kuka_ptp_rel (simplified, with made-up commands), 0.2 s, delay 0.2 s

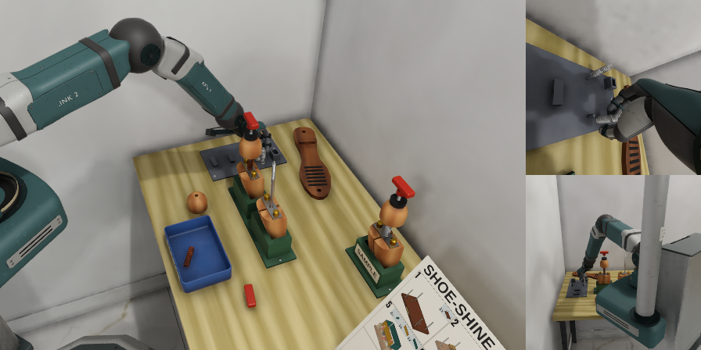R joints 16 74 72 -6 -27, 721 -196 807, 3 -29 -96, 100 9 0, 29, tips 15 25 124, 21 69 125, 4 69 126. Torso joints 743. Base. Camera -188 -633 1687, 65 31 -69, 46 -89 4

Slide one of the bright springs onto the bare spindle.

PTP_REL {A1 0.01, A2 0.01, A3 -0.07, A4 0.06, A5 -0.02}
GRIP(30.0)
